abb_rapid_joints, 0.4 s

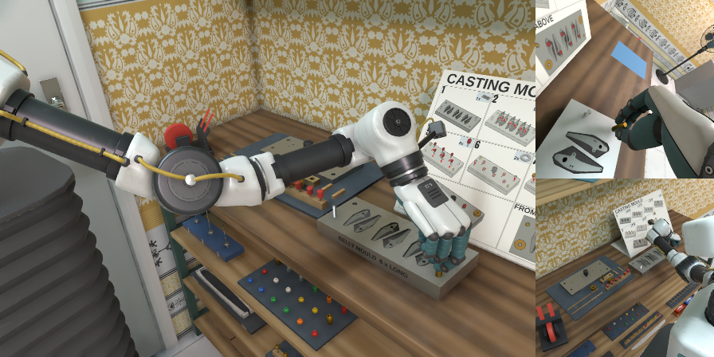R joints 41 38 48 -8 -87 82, 441 -680 62, -1 -1 -100, -27 -96 1, 1, tips 15 37 125, 24 55 126, 6 52 125, -10 41 61, -21 40 55. Torso joints 332. Base. Camera -99 -854 522, 63 61 -48, 65 -75 -10
MoveAbsJ [40.7,38.2,47.9,-8.4,-86.7,81.6], vmax, fine, tool0;
g_MoveTo 1.4;
Set_thumb [14.6,37.2,124.6];
Set_index [23.6,54.9,125.5];
Set_middle [6.0,52.2,125.3];
Set_ring [-10.3,41.1,60.8];
Set_little [-21.2,40.3,55.0];
Set_torso [331.8];
Set_base [0.0,0.0,0.0];

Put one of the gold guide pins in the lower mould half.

MoveAbsJ [40.5,37.9,46.9,-8.6,-85.6,82.1], vmax, fine, tool0;
g_MoveTo 0.0;
Set_thumb [15.1,42.6,122.7];
Set_index [22.7,51.0,124.2];
Set_middle [6.0,50.8,123.9];
Set_ring [-10.4,41.1,60.7];
Set_little [-20.7,40.3,55.1];
Set_base [0.1,0.0,0.0];
